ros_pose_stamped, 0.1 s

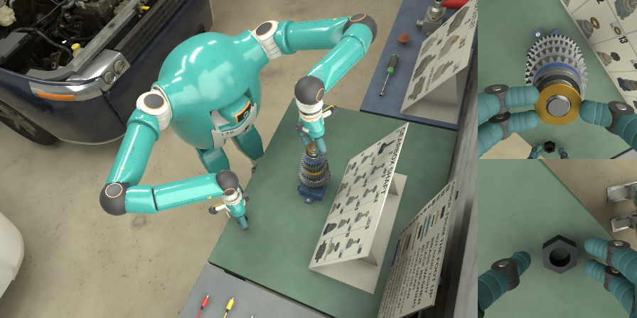R 422 -185 825, -1 0 -100, -98 21 1, 48, tips 0 -33 146, 12 32 147, -12 32 147. L 470 90 1025, 3 1 -100, 99 -17 3, 32, tips 0 26 130, 12 -22 131, -12 -23 131. Base. Camera 984 -316 1907, -57 19 -80, 54 82 -19
right_pose: {position: {x: 0.4218, y: -0.1851, z: 0.8252}, orientation: {x: 0.627, y: -0.779, z: -0.003, w: 0.001}}
right_gripper: {position: 0.0480}
right_thumb: {thumb_x: 0.0000, thumb_y: -0.0330, thumb_z: 0.1457}
right_index: {index_x: 0.0115, index_y: 0.0322, index_z: 0.1467}
right_middle: {middle_x: -0.0115, middle_y: 0.0319, middle_z: 0.1467}
left_pose: {position: {x: 0.4697, y: 0.0898, z: 1.0245}, orientation: {x: 0.764, y: 0.645, z: 0.013, w: 0.007}}
left_gripper: {position: 0.0317}
left_thumb: {thumb_x: 0.0000, thumb_y: 0.0263, thumb_z: 0.1298}
left_index: {index_x: 0.0115, index_y: -0.0225, index_z: 0.1307}
left_middle: {middle_x: -0.0115, middle_y: -0.0226, middle_z: 0.1308}
base: {forward: 0.0000, left: 0.0000, turn_left: 0.000}

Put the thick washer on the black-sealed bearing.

right_pose: {position: {x: 0.4212, y: -0.1848, z: 0.8180}, orientation: {x: 0.626, y: -0.780, z: -0.003, w: 0.000}}
right_gripper: {position: 0.0481}
right_thumb: {thumb_x: 0.0000, thumb_y: -0.0333, thumb_z: 0.1458}
right_index: {index_x: 0.0115, index_y: 0.0314, index_z: 0.1462}
right_middle: {middle_x: -0.0115, middle_y: 0.0314, middle_z: 0.1462}
left_pose: {position: {x: 0.4691, y: 0.0897, z: 1.0134}, orientation: {x: 0.764, y: 0.645, z: 0.012, w: 0.007}}
left_gripper: {position: 0.0173}
left_thumb: {thumb_x: 0.0000, thumb_y: 0.0203, thumb_z: 0.1274}
left_index: {index_x: 0.0115, index_y: -0.0178, index_z: 0.1291}
left_middle: {middle_x: -0.0115, middle_y: -0.0179, middle_z: 0.1292}
